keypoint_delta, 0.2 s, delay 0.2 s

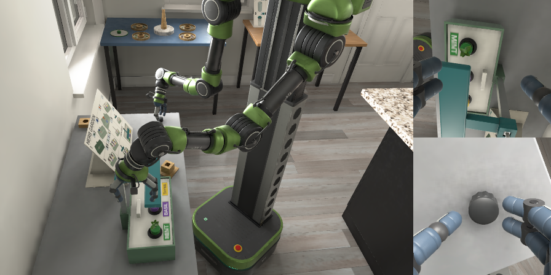R -199 1099 1494, 0 100 0, 31 0 95, 40, tips 0 -29 146, 12 28 147, -12 27 147. L -165 765 625, 2 100 3, -99 3 -16, 77, tips 0 48 145, 12 -47 146, -12 -47 146. Base. Camera 1916, 4 64 77, 100 -6 0

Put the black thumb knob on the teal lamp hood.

R500516501505501515495501484t500509500i500492500m500491500 L544573533483494542492499539t500500500i500500500m500500500
